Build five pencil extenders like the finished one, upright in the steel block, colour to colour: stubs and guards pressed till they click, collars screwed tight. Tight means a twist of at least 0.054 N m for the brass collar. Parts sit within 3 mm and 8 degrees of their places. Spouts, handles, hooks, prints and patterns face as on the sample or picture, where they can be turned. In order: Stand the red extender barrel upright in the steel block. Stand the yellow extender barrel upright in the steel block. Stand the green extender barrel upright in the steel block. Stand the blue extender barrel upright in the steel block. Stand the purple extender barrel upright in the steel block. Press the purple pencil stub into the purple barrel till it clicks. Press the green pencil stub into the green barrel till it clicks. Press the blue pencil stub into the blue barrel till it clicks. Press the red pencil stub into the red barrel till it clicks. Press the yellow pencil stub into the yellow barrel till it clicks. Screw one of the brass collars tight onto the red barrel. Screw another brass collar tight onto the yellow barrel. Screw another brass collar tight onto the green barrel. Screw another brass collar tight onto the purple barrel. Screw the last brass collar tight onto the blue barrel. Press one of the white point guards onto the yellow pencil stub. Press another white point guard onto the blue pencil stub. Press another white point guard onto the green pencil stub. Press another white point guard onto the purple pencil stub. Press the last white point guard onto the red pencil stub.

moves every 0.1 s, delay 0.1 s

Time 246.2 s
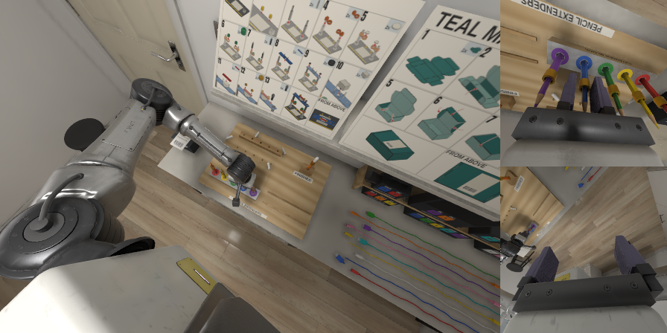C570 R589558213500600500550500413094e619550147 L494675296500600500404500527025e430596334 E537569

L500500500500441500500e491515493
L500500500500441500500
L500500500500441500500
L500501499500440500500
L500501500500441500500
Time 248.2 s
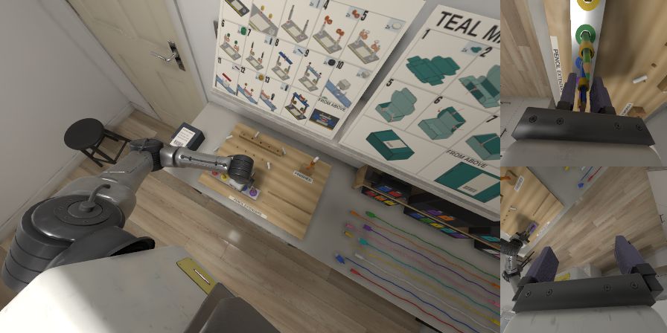C570 R589558213500600500550500413094e619550147 L494675296500600500553500585025e414631309 E537569

hold
hold
hold
hold
hold
L500500500500525500500
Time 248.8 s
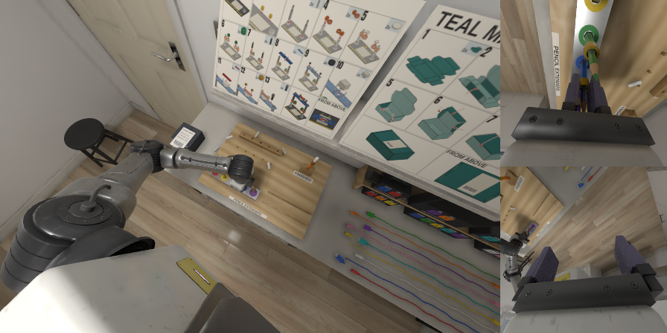C570 R589558213500600500550500413094e619550147 L494675296500600500550500587016e413632308 E537569

L500500500500550500500
L500500500500559500500e503480519
L500500500500559500500
L500500500500559500500
L500500500500559500500
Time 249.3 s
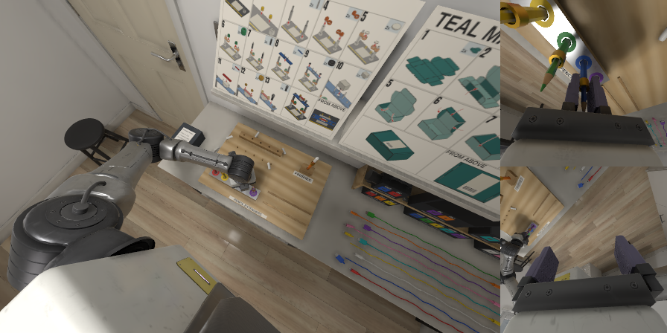C570 R589558213500600500550500413094e619550147 L494675296500600500599500512016e415625315 E537569

L501500500500560500500e506483515
L501500500499560500500
L501500500499559500500
L501500500500559499500e507483512
L501500500500559499500
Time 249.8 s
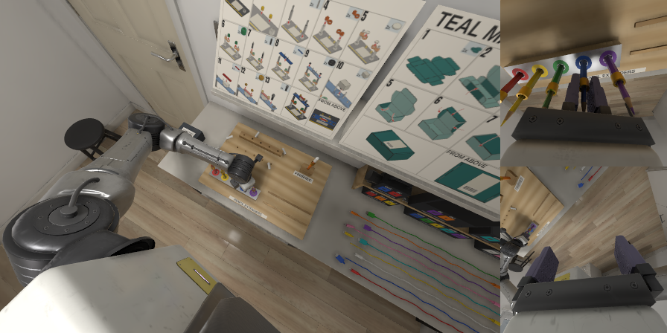C570 R589558213500600500550500413094e619550147 L494675296499600500554500416016e418617323 E537569

L500500500500559500500
L500500500500559500500
L500500500500560500500
L500500500500560500500e510483510
L501500499500559500500
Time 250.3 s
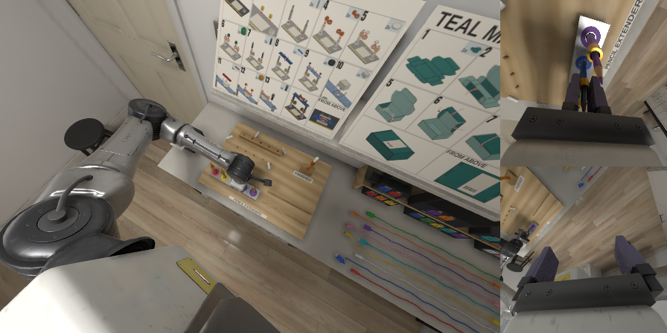C570 R589558213500600500550500413094e619550147 L494675296500600500447500415016e422608328 E537569

L501500500500559500500
L501500500500559500500
L500500500500560500500
L500500500500559500500e512482508
L500500499500559500500
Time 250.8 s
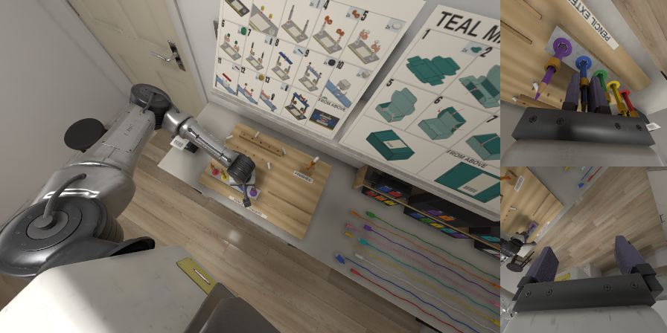C570 R589558213500600500550500413094e619550147 L494675296499600500401499511016e427600333 E537569

L501500500500559500500
L500500500500560500500
L500500500499560500500
L500500500499559500500e517479505
L500500499500559500500
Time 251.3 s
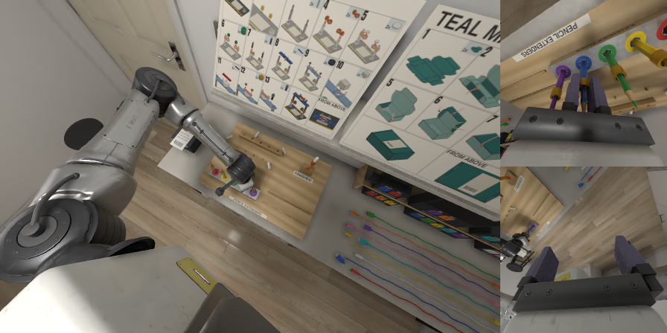C570 R589558213500600500550500413094e619550147 L494675296499600500466500594016e435590336 E537569

L500500499500560500500
L500500500499555500510
L500500500499534500509
L500500500500512500500
hold
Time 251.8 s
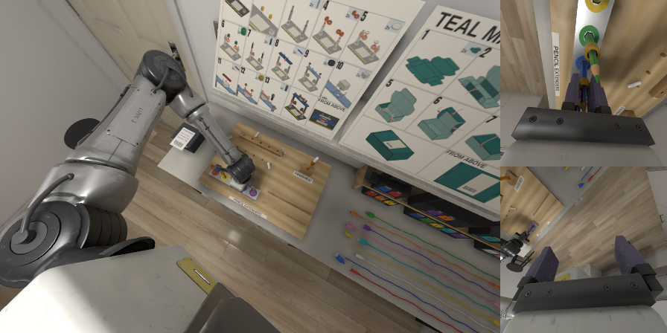C570 R589558213500600500550500413094e619550147 L494675296500600500550500587021e444580338 E537569

hold
hold
hold
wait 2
L500500500500475500500
L500500500500450500500
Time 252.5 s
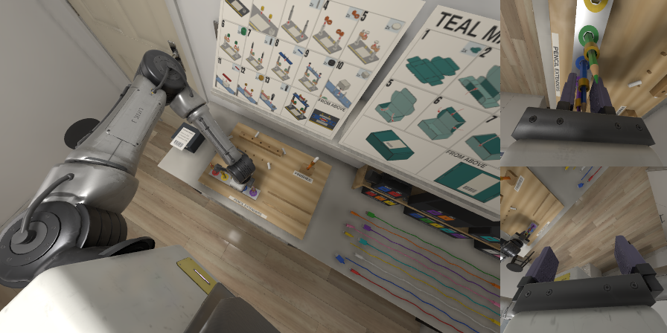C570 R589558213500600500550500413094e619550147 L494675296500600500546500589025e444580338 E537569

L500500499500441500500
L500500500500441500500
L500500500500441500500
L500501500500441500500
L500501500501441500500
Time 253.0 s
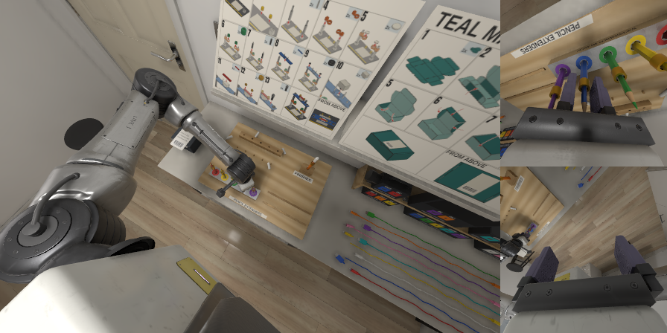C570 R589558213500600500550500413094e619550147 L494675296500600500442500581025e434590336 E537569

L500500500501440500500
L500500500500440500500e488515494
L500500500500440499500
L500500500501441500500
L500500499500441500500
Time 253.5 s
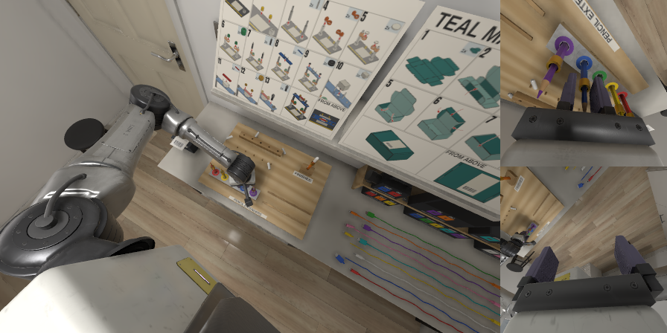C570 R589558213500600500550500413094e619550147 L494675296500600500402500482025e427600332 E537569

L500500500500441500500
L500500500500441500500e492514493
L500501500500441500500
L500500500500441500500
L500500500500441500500
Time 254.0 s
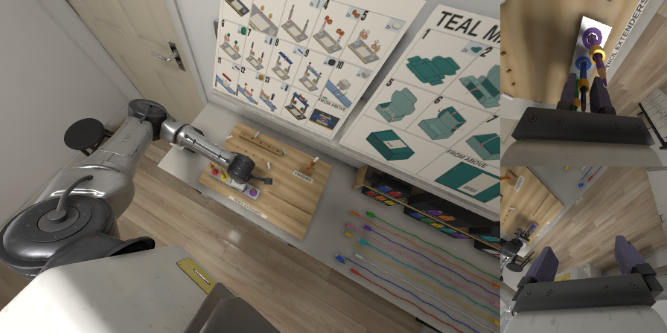C570 R589558213500600500550500413094e619550147 L494675296500600500473500404025e422608328 E537569

L500500500500441500500e493514490
L500500500500441500500
L500500500501440500500
L500501499500440500500
L500500499500441500500e495514489
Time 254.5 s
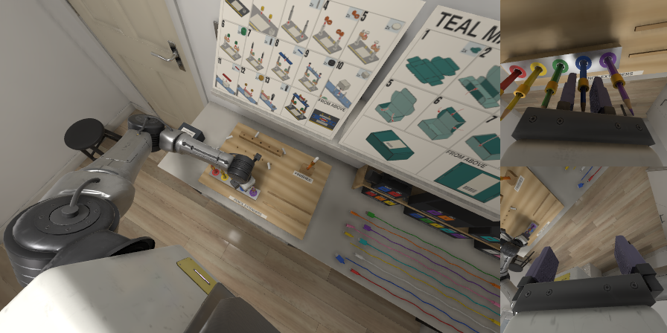C570 R589558213500600500550500413094e619550147 L494675296500600500575500434025e417617322 E537569

L500500500500441500500
L501500501501441500500
L500501500500440500500
L500500499500441500500e495516485
L500500500500441500500
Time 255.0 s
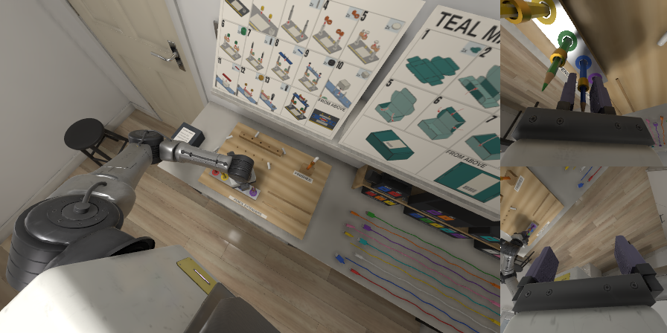C570 R589558213500600500550500413094e619550147 L494675296500600500592500540025e414626314 E537569

L501500500501445500475
L500501500501465500500
hold
hold
L500500500500500500500
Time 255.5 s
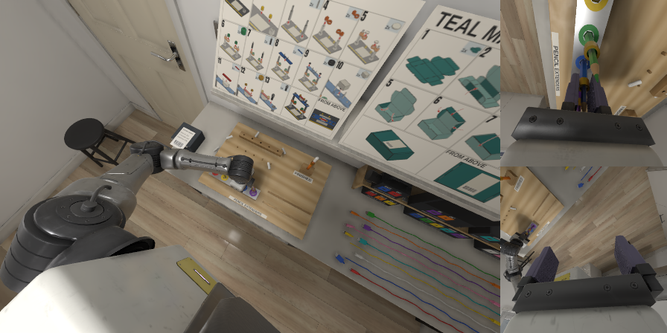C570 R589558213500600500550500413094e619550147 L494675296500600500550500587016e413633308 E537569

hold
hold
hold
L500499500500525500500e501489512
L500500500500550500500
L500500501500559500500
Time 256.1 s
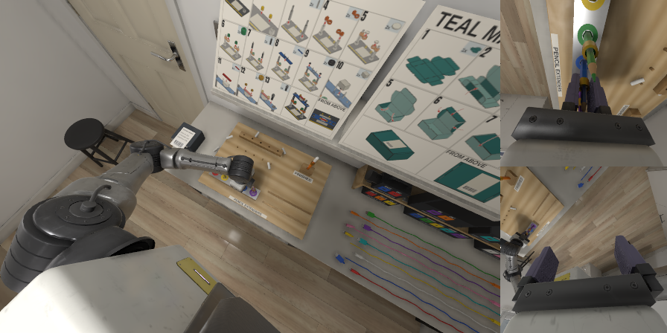C570 R589558213500600500550500413094e619550147 L494675296500600500562500578016e414631310 E537569

L500500500500560500500
L500499500500559500500e505481517
L500499501500559500500
L501500501500559500500
L501500501500559500500
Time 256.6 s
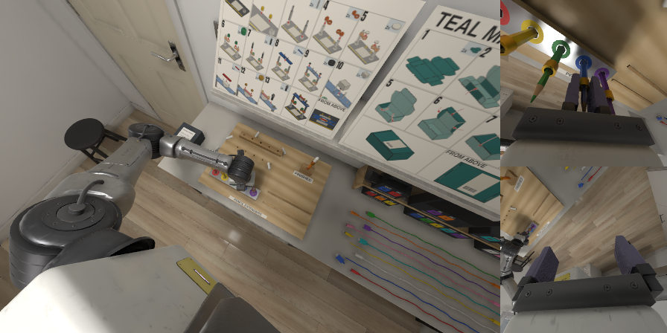C570 R589558213500600500550500413094e619550147 L494675296500600500598500478016e416622319 E537569

L501500500500559500500
L501500500500559500500e507483513
L501500500500560500500
L501500500499560500500
L501500500499560499500
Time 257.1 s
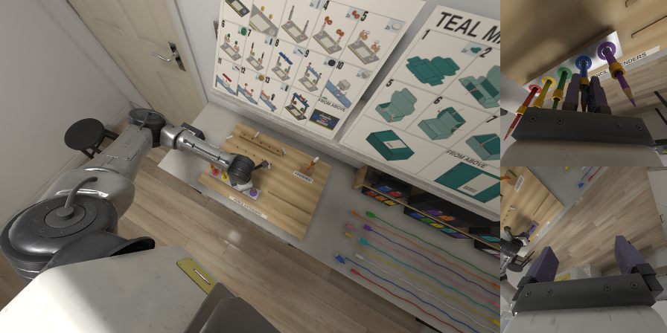C570 R589558213500600500550500413094e619550147 L494676296499600500523501403016e420613325 E537569

L501500500500559499500e508483510
L501500499500559500500
L501500499500559500500
L500500499500559500500
L500500499500560499500
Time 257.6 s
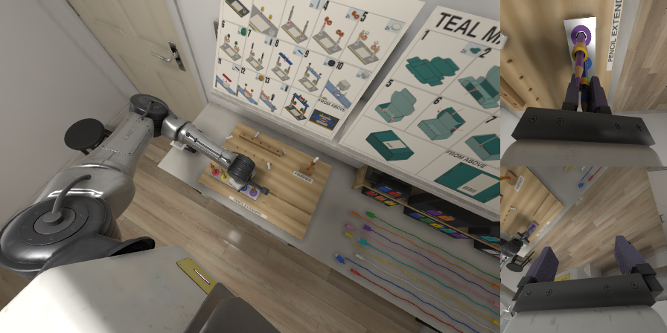C570 R589558213500600500550500413094e619550147 L494676296499600500423500436016e424605330 E537569

L501500499500560500500e512482509
L501500499500560500500
L501500500499559500500
L500500500499559500500
L500500499500560500500
